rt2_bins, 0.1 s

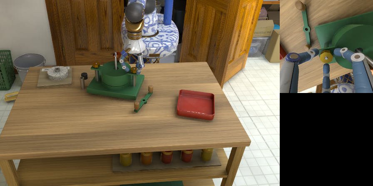R 546 -97 121, 0 0 -100, -88 -48 0, 43, tips 0 -29 147, 26 15 147, -26 15 146. Base. Camera 1601 -176 761, -80 8 -59, 8 100 2

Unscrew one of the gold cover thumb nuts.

0 128 128 128 128 128 127 212 128 127 128 128 128 127 128 128 128 128 128 128
